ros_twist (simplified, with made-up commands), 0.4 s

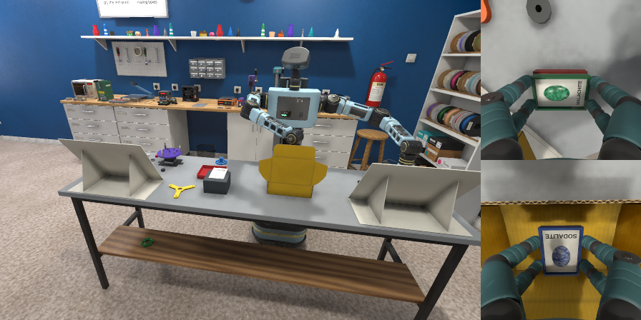R 519 -1 64, -1 -1 -100, 0 100 -1, 48, tips 19 -32 130, 19 33 131, -19 33 131, -19 -32 131. L 462 543 33, -1 0 -100, -83 56 1, 70, tips 18 43 131, 19 -43 131, -19 -43 131, -19 44 131. Base. Camera 1589 -95 637, -90 -14 -42, -16 99 2

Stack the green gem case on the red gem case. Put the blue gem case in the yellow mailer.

right_twist: {linear: {x: -0.001, y: 0.000, z: -0.062}, angular: {x: 0.00, y: 0.00, z: 0.00}}
right_gripper: {position: 0.033}
right_thumb: {thumb_x: 0.000, thumb_y: 0.000, thumb_z: 0.000}
right_index: {index_x: 0.000, index_y: 0.000, index_z: 0.000}
right_middle: {middle_x: 0.000, middle_y: 0.000, middle_z: 0.000}
right_ring: {ring_x: 0.000, ring_y: 0.000, ring_z: 0.000}
left_twist: {linear: {x: 0.000, y: 0.000, z: -0.004}, angular: {x: 0.00, y: 0.00, z: 0.00}}
left_gripper: {position: 0.071}
left_thumb: {thumb_x: 0.000, thumb_y: 0.044, thumb_z: 0.003}
left_index: {index_x: 0.000, index_y: -0.065, index_z: 0.005}
left_middle: {middle_x: 0.000, middle_y: -0.065, middle_z: 0.006}
left_ring: {ring_x: 0.000, ring_y: 0.067, ring_z: 0.005}
cmd_vel: {linear: {x: 0.000, y: 0.000}, angular: {z: 0.000}}
